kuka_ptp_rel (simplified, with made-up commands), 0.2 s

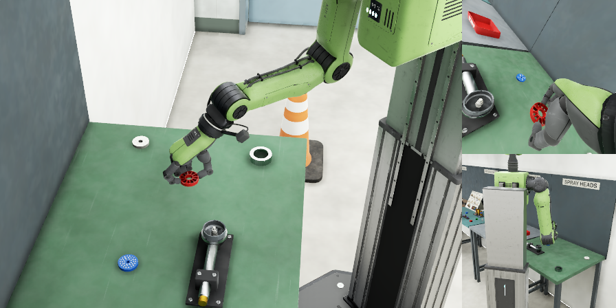R joints -12 11 107 -59 16, 424 -235 114, 1 -2 -100, 98 -19 1, 25, tips 16 20 106, 16 74 107, 6 45 64, -10 42 57. Torso joints 901. Camera 981 810 1207, -41 -64 -65, -84 54 0

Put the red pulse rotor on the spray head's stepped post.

PTP_REL {A1 0.70, A2 -6.01, A3 0.67, A4 -0.83, A5 -9.19}
GRIP(9.9)
